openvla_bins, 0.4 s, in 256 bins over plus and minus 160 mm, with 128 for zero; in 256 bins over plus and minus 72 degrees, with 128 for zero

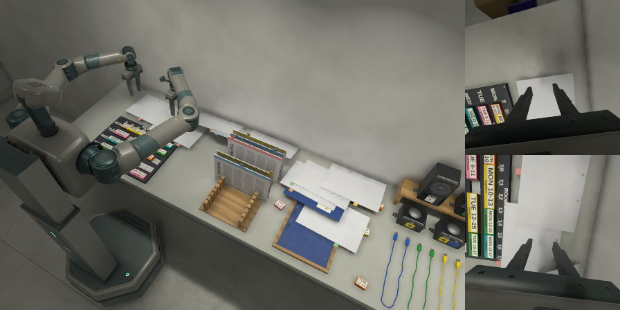R -333 -262 1871, -12 65 75, 51 -61 61, 54. L -604 -395 1966, -9 67 74, 51 -61 61, 54. Base. Camera 1387, 2 -63 -77

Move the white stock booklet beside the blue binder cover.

180 130 76 126 129 127 107 186 133 74 126 128 128 107 128 128 128
